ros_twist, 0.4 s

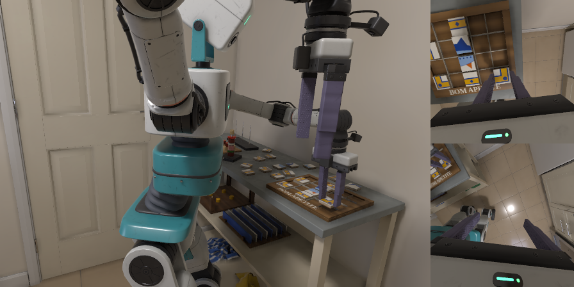R 312 -311 318, 0 0 -100, 0 -100 0, 128. L 489 31 48, 7 5 -100, 59 -81 0, 44. Base. Camera 177 -799 433, -8 96 -26, 100 9 4

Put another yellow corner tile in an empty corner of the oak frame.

right_twist: {linear: {x: 0.000, y: 0.000, z: 0.000}, angular: {x: 0.00, y: 0.00, z: 0.00}}
right_gripper: {position: 0.128}
left_twist: {linear: {x: 0.000, y: 0.000, z: -0.042}, angular: {x: 0.00, y: 0.00, z: 0.00}}
left_gripper: {position: 0.059}
cmd_vel: {linear: {x: 0.000, y: 0.000}, angular: {z: 0.000}}
